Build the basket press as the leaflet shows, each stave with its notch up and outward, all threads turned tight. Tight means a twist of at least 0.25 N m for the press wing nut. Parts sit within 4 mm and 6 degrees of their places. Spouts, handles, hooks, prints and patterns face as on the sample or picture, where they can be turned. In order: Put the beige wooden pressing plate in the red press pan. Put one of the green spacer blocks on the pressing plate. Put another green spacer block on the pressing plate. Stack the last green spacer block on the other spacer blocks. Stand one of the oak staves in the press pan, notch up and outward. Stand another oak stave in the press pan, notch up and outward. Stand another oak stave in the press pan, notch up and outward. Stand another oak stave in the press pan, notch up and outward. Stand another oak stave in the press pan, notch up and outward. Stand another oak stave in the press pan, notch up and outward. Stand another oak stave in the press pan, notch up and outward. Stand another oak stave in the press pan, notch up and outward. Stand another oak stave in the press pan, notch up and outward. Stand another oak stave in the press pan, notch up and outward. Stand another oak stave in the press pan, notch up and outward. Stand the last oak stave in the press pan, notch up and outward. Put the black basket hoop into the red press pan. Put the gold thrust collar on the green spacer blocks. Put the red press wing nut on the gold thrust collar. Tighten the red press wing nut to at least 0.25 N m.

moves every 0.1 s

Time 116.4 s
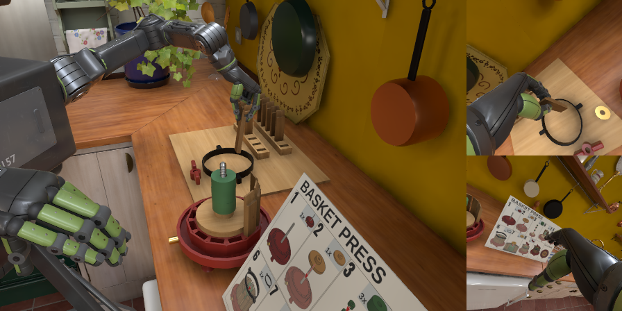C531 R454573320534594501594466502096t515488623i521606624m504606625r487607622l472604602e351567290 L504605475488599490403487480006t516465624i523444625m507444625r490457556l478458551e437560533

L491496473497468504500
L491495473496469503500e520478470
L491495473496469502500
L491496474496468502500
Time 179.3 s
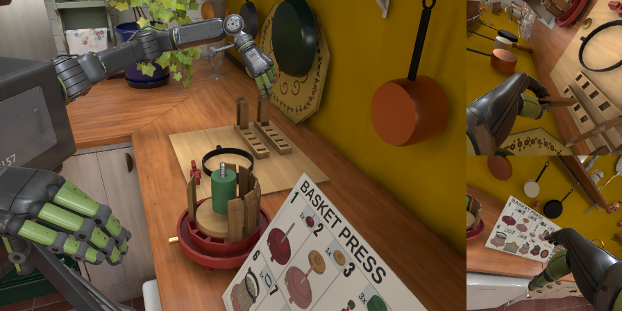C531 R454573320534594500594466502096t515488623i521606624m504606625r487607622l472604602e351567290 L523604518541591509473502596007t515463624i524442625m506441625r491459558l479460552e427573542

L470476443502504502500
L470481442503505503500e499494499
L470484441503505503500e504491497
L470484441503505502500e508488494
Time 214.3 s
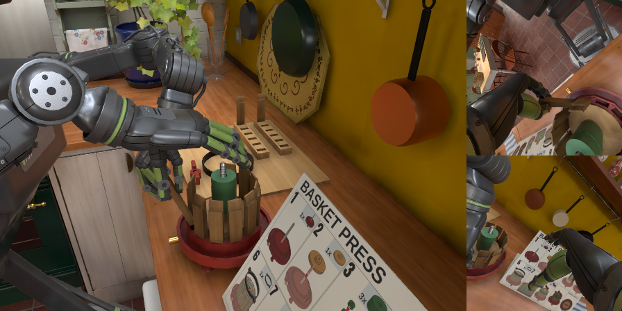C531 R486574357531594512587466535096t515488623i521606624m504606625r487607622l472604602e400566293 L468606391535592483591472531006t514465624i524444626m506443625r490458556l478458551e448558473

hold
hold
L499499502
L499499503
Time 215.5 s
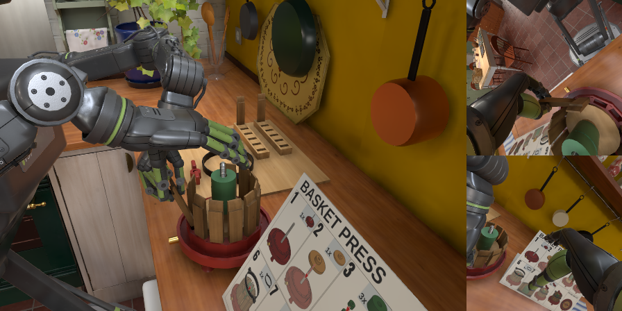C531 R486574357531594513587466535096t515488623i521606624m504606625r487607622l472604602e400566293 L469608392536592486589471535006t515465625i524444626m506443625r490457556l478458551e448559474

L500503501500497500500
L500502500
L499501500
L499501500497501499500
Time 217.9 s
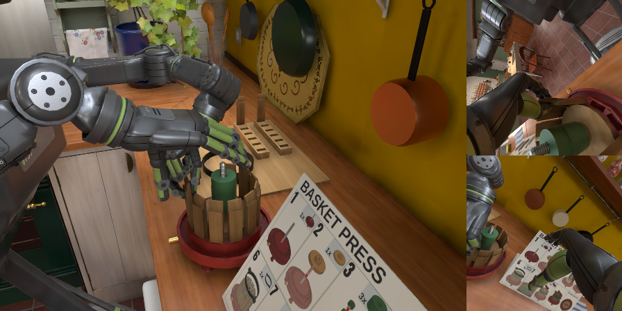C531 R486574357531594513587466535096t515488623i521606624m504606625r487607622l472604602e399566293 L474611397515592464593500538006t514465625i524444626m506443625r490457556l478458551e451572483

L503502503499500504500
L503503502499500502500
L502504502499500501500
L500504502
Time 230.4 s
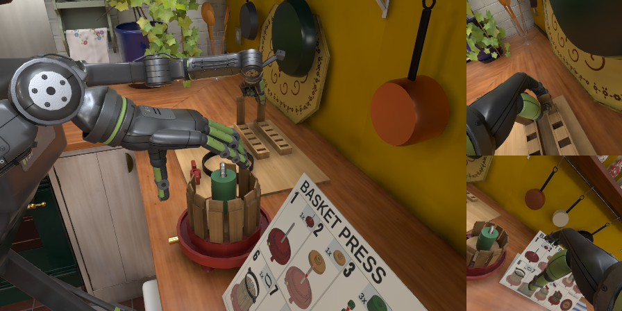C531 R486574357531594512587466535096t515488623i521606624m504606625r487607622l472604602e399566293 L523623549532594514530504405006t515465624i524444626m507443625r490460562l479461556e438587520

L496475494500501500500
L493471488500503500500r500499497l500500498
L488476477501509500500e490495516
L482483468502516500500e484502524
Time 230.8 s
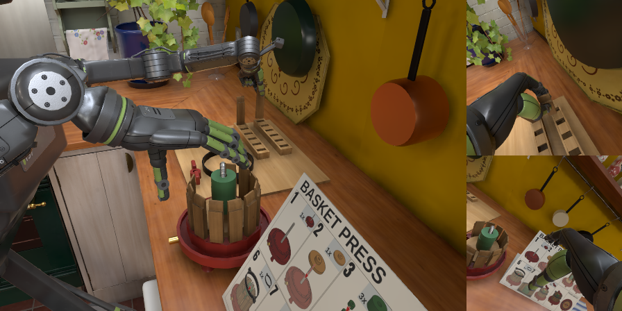C531 R486574357531594513587466535096t515488623i521606624m504606625r487607622l472604602e399567293 L521612544533594513524505403006t515465624i524444626m507443625r490459558l479460553e436584524

L479489463503521499500i498511496r500499498l500499498e479506527
L479493461503526499500e479506525
L479496461503529499500e478504524
L479496461503531498500t503480493r499499499l500499499
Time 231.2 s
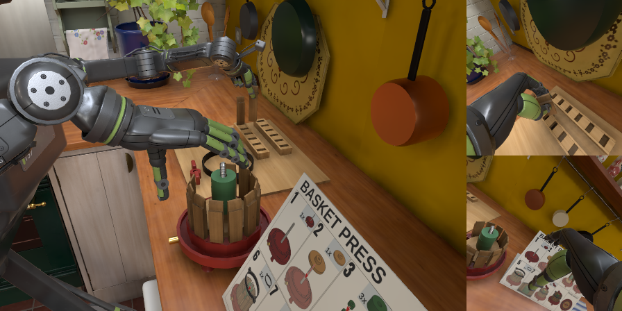C531 R486573357531594513587466535096t515488623i521606624m504606625r487607622l472604602e399566293 L513609527537593505488510401006t515465624i525444626m507443625r490458556l478459551e426586535

L479497460503531497500
L479497460503530497500
L479496460502530497500
L480496460501531497500
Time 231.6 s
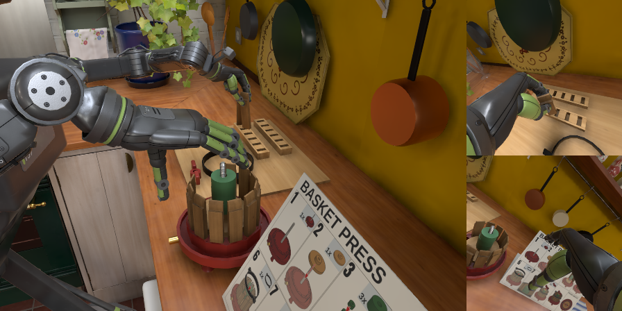C531 R486574357531594513587466535096t515488623i521606624m504606625r487607622l472604602e399566293 L505608509540591492447516417006t515465624i525444626m507443625r489457556l478458551e417588542

L480496461501531497500
L480496461501530496500
L480496461500530495500e484498510
L480496461500530496500e486497509
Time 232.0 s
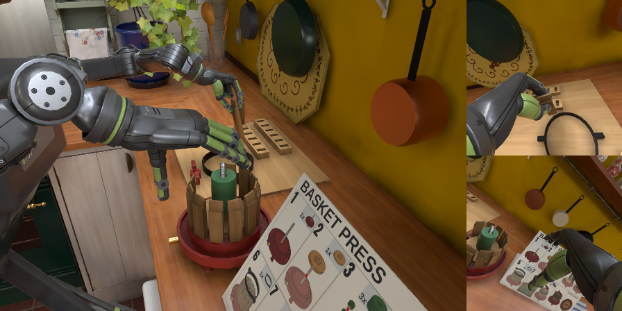C531 R486574357531594513587466535096t515488623i521606624m504606625r487607622l472604602e399566293 L498607491538589476417521449006t515465624i525444626m507443625r489457556l478458551e409588547

L480495461499530496500t504479493e488497507
L481496461498530496500
L481496461498530496500
L481497461498530496500
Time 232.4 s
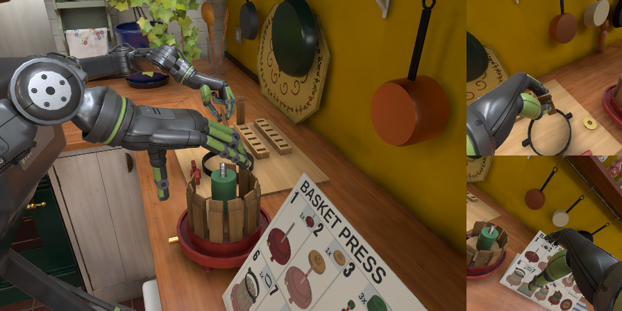C531 R486574357531594512587466535096t515488623i521606624m504606625r487607622l472604602e399566293 L490605473528587460404526489006t515465625i525444626m507443625r489457556l478458551e405587549

L482496461497530496500
L482496461497530497500
L482496461497530497500
L483495460496530497500
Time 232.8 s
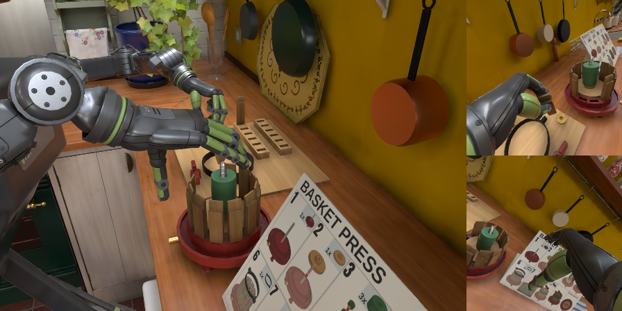C531 R486574357531594512587466535096t515488623i521606624m504606625r487607622l472604602e399566293 L482604455512585448410531531006t515465625i525444626m507443625r489457556l478458551e409588547

L482496456496528498500
L479497451496524498500e528507479
L480500451497517499500
L486503458
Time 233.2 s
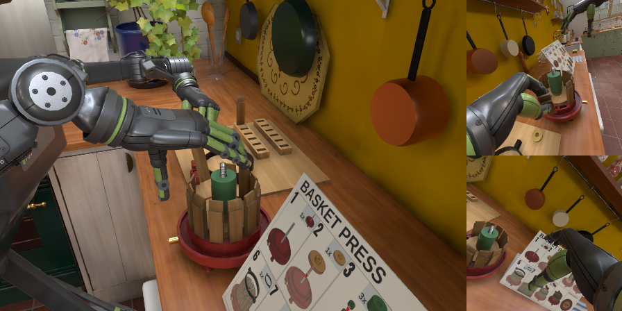C531 R486574357531594512587466535096t515488623i521606624m504606625r487607622l472604602e399566293 L474603434494582443427536558006t515465625i525444626m507443625r489457556l478458551e420591539

L492505468
L497507479500500500500
L500506489
L500503497t505479492
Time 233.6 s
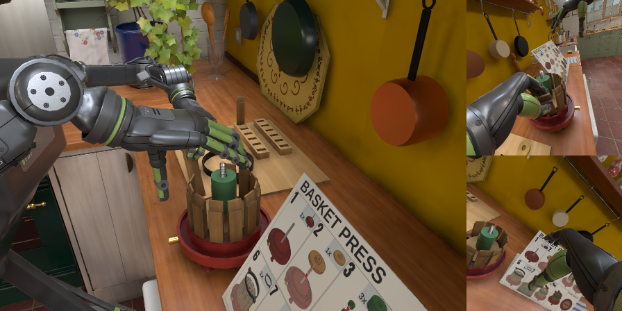C531 R486574357531594513587466535096t515488623i521606624m504606625r487607622l472604602e399566293 L473606423493582443427535559006t515465625i525444626m507443625r489457556l478458551e426593533

L499500500
hold
hold
L499500501
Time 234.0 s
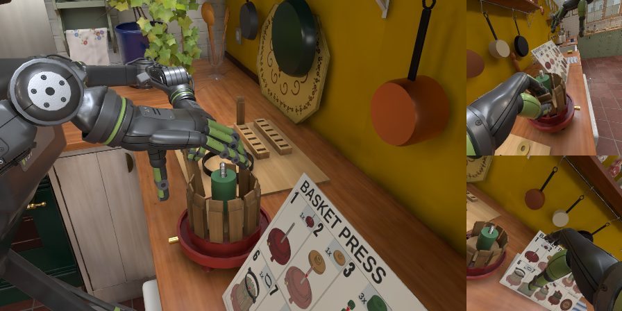C531 R486574357531594513587466535096t515488623i521606624m504606625r487607622l472604602e399566293 L473606423493582443427535559006t516465625i525444626m507443625r489457556l478458551e427594532

L501501499500499501500
L502503498500498502500
L502503497500498503500
L502503498500498503500
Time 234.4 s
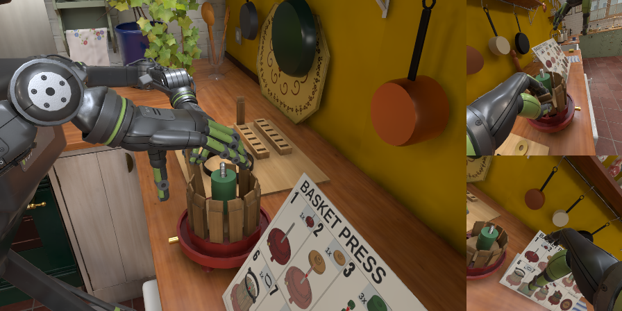C531 R486574357531594513587466535096t515488623i521606624m504606625r487607622l472604602e399566293 L475608422492581442425533557006t516465625i525444626m507443625r489457556l478458551e428594531

L501503498500498503500
L501503498500499502500
L500502500
L500501501
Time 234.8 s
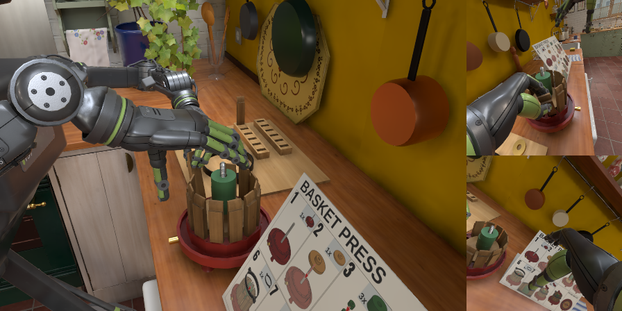C531 R486574357531594513587466535096t515488623i521606624m504606625r487607622l472604602e399566293 L475609421491581442423531556006t516465625i525444626m507443625r489457556l478458551e429595530

L499500502502499498500
L499499502503498497500
L497500499504498496500
L495500497505498496500
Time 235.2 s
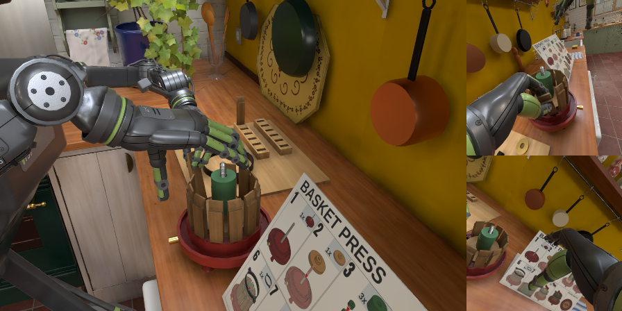C531 R486573357531594513587466535096t515488623i521606624m504606625r487607622l472604602e399566293 L475610421495584446423531556006t516465625i525444626m507443625r489457556l478458551e429594530

L494500496505498496500i496512495
L494500496504498496500
L494500497504499497500
L495500500503499500500
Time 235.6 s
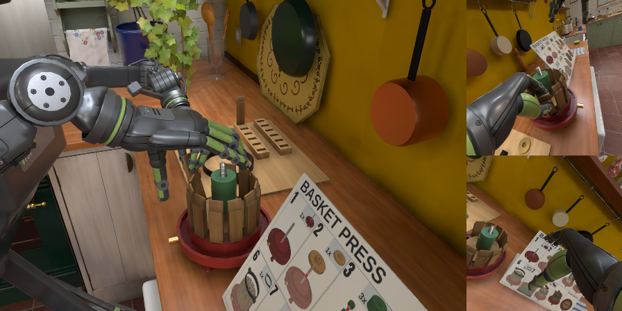C531 R486574357531594513587466535096t515488623i521606624m504606625r487607622l472604602e399566293 L473610419500587451423532556006t516465625i523444626m507443625r489457556l478458551e431593528

L498499501502499502500
L501499499503500504500
L503499497504501505500
L503499495505500505500
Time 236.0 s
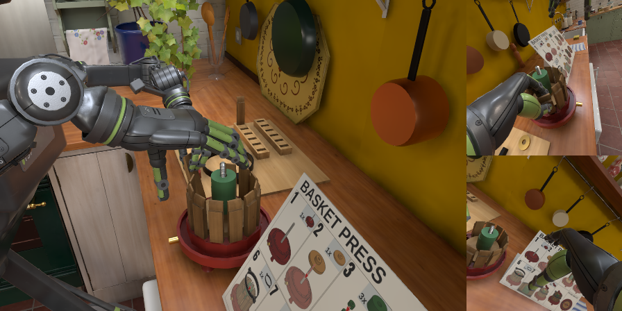C531 R486574357531594513587466535096t515488623i521606624m504606625r487607622l472604602e399566293 L474610419495590456422524557006t516465625i523444626m507443625r489457556l478458551e433591526

L504500496505500505500e509490490
L504501496505500505500e509490489
L504502496505500505500t502479492m499508497
L504503495504500505500
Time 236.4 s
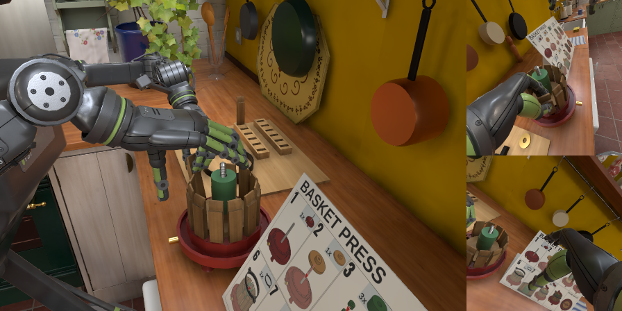C531 R486574357531594513587466535096t515488623i521606624m504606625r487607622l472604602e400567293 L476609417489592462420514558006t516465625i523444626m507443625r489457556l478458551e437587521

L498500503498500498500
hold
hold
L499500501500500500500
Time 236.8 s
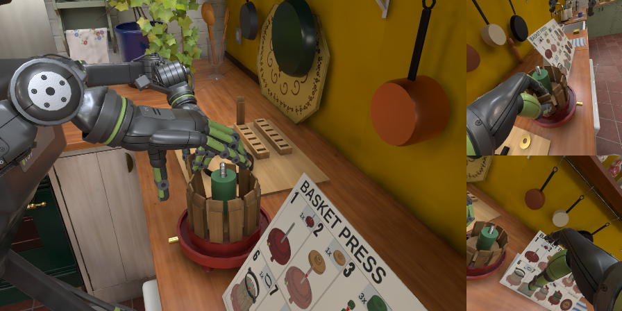C531 R486574357531594513587466535096t515488623i521606624m504606625r487607622l472604602e400567293 L475609418491591460421518558006t516465625i523444626m507443625r489457556l478458551e436588523

hold
hold
L499497500
L498494501
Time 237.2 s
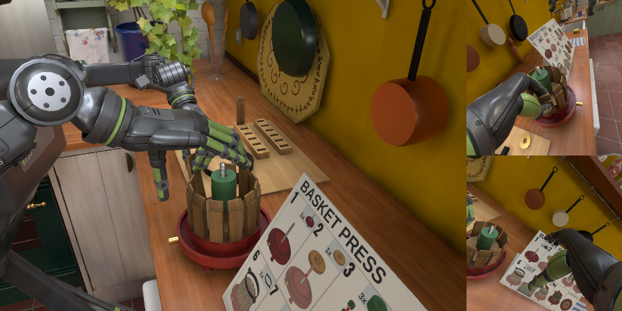C531 R486574357531594513587466535096t515488623i521606624m504606625r487607622l472604602e399567293 L475609417491591460420517558006t516465625i523444626m507443625r489457556l478458551e436588522

L499492501
L499492502499500500500
L497495506495503499500
L496499512491506499500
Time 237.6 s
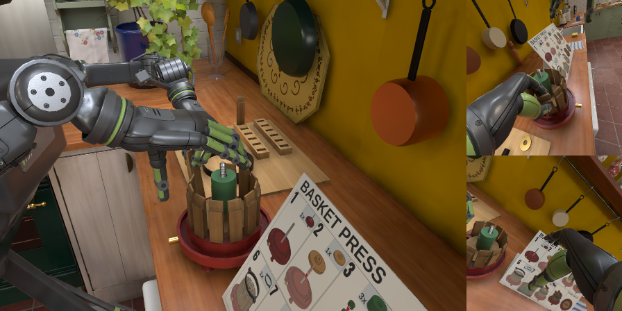C531 R486574357531594513587466535096t515488623i521606624m504606625r487607622l472604602e399567293 L475607419490589456422521560006t516465625i523444626m507443625r489457556l478458551e435587524

L496501515489507498500
L496500514489506498500
L497500508493504499500t502479492i498511496
hold
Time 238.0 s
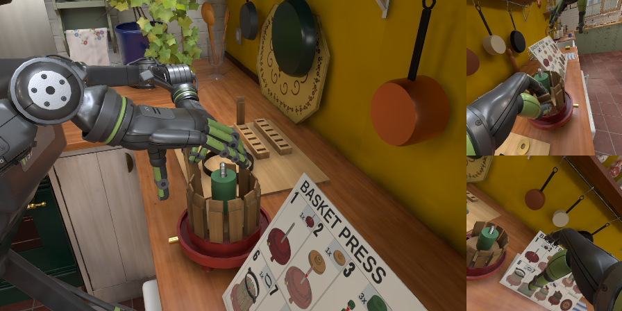C531 R486573358531594512587466535096t515488623i521606624m504606625r487607622l472604602e399567293 L474607423488584446428530562007t515465624i523443626m507443625r489457556l478458551e429593530

L499499500499500500500
hold
hold
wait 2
L499499502
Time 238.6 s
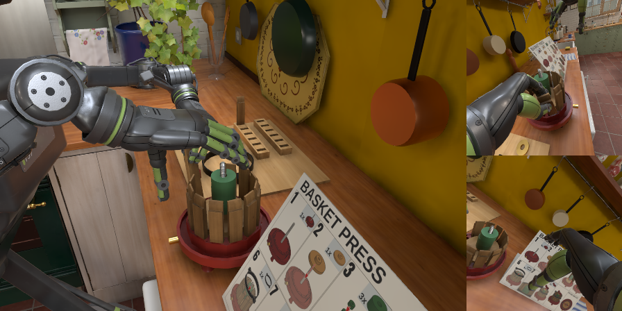C531 R486574357531594513587466535096t515488623i521606624m504606625r487607622l472604602e399567293 L474607422489583446427530562007t515465624i523443626m507443625r489457556l478458551e429593530

L499499502
hold
hold
L499500501
L501501500499499499500
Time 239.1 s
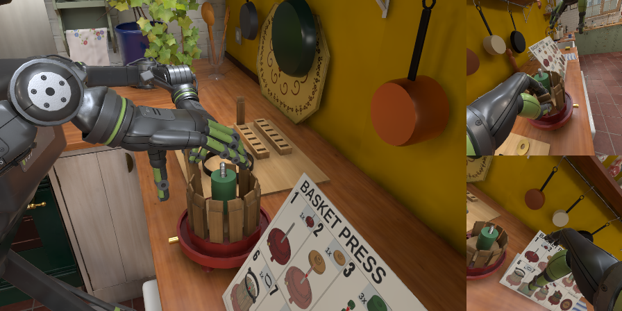C531 R486574357531594513587466535096t515488623i521606624m504606625r487607622l472604602e399567293 L474607423489583446427530562007t515465624i523443626m507443625r489457556l478458551e429594531

L502503499499498499500
L501504498499498499500
L501503498
L500502500
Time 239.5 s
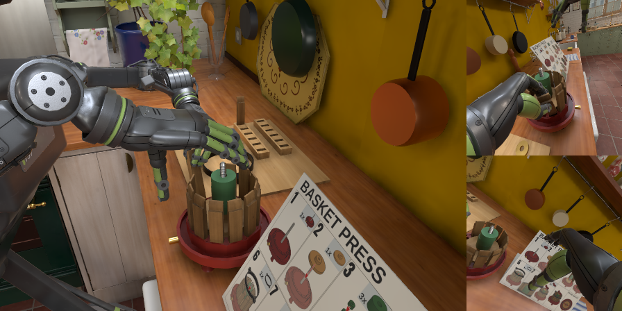C531 R486574357531594513587466535096t515488623i521606624m504606625r487607622l472604602e399567293 L475609421491583445426532560007t515465624i523443626m507443625r489457556l478458551e429595530

L500502502
L499501503501499498500t501480492m499509495
L498499501503498497500
L496499499504498496500
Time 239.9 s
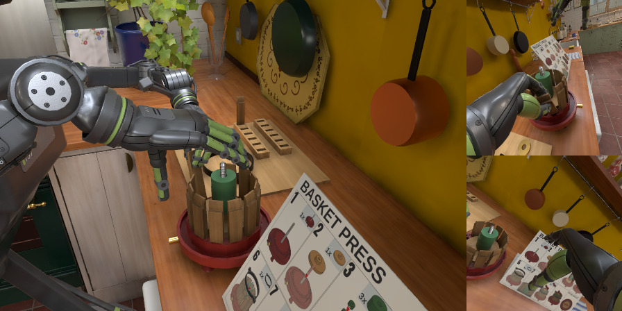C531 R486574357531594513587466535096t515488623i521606624m504606625r487607622l472604602e399567293 L475609422494584447426532559006t515465624i523443626m507443625r489457556l478458551e429595530

L495499496505498496500
L494499496505498496500
L494498496504498495500
L494499498503499497500e503494498
